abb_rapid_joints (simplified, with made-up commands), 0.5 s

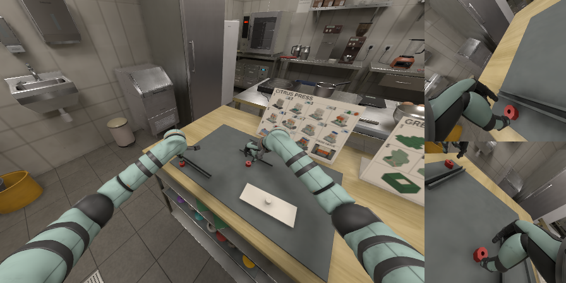R joints 55 31 -26 75 71 -82 24, 641 -158 60, 0 0 -100, 87 50 0, 22, tips 12 15 105, 13 63 106, 5 37 63. L joints 57 29 -35 81 52 -108 97, 631 174 61, 0 0 -100, -92 -40 0, 22, tips 12 -15 105, 13 -64 106, 5 -37 63. Torso joints 234. Base. Camera 157 3 550, 78 3 -63, 3 -100 0
T_ROB_R: MoveAbsJ [55.4,31.4,-26.0,74.9,70.5,-81.6,23.8], v10, fine, tool0;
T_ROB_R: g_MoveTo 22.2;
T_ROB_R: Set_thumb [12.5,15.1,104.7];
T_ROB_R: Set_index [13.1,63.3,105.5];
T_ROB_R: Set_middle [5.3,36.6,62.8];
T_ROB_L: MoveAbsJ [57.3,28.7,-34.6,81.3,52.1,-108.2,96.7], v10, fine, tool0;
T_ROB_L: g_MoveTo 22.3;
T_ROB_L: Set_thumb [12.4,-15.2,104.7];
T_ROB_L: Set_index [12.8,-63.7,105.7];
T_ROB_L: Set_middle [5.3,-36.6,62.7];
Set_torso [234.3];
Set_base [0.0,0.0,0.0];

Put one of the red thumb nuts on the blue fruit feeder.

T_ROB_R: MoveAbsJ [54.5,30.4,-26.7,73.3,68.2,-78.7,21.9], v40, fine, tool0;
T_ROB_R: g_MoveTo 22.3;
T_ROB_R: Set_thumb [12.4,15.3,104.7];
T_ROB_R: Set_index [13.0,63.2,105.6];
T_ROB_R: Set_middle [5.0,36.5,62.1];
T_ROB_L: MoveAbsJ [56.3,28.1,-35.7,79.9,49.8,-105.6,96.7], v40, fine, tool0;
T_ROB_L: Set_thumb [12.7,-14.7,104.4];
T_ROB_L: Set_index [12.6,-63.8,105.7];
T_ROB_L: Set_middle [5.2,-36.3,62.5];
Set_base [-0.2,0.1,0.0];
